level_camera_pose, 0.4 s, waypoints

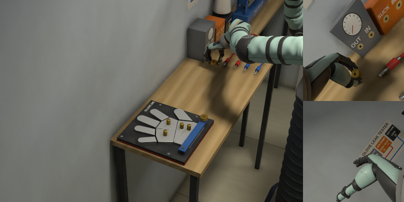R 294 614 1606, -90 -17 -41, -42 5 91, 81, tips 13 -10 103, 18 89 104, 3 89 105. L 242 1052 1660, 0 100 0, 88 0 -48, 21, tips 13 -22 105, 20 -56 105, 6 -57 106. Base. Camera 1096, -1 60 80, 100 2 0
R574654651410483459458505591081t500500500i500500500m500500500 L560763665500600500588500452021t500500500i500500500m500500500 B500500500

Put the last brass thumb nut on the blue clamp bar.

L560758665500600500588500452007t501489497i499504499m499506497
